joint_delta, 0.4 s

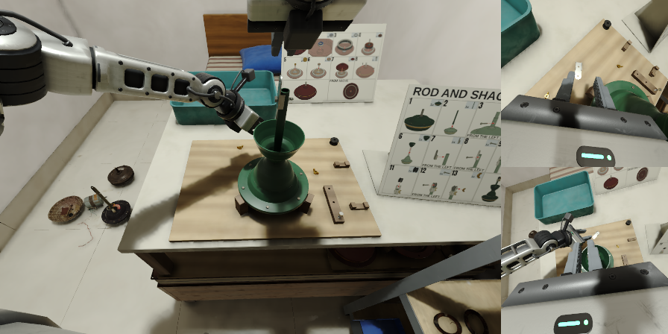R joints 127 19 -97 110 -100 76 84, 459 11 400, 69 13 -71, 18 -98 0, 13. L joints 96 27 -121 80 -67 21 -10, 593 45 138, 40 -55 -73, -77 -63 6, 36. Torso joints 462. Base. Head 8 49. Camera 117 11 512, 65 10 -75, 15 -99 0

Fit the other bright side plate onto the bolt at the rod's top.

L421289466224514609557500 B500500500 E499500
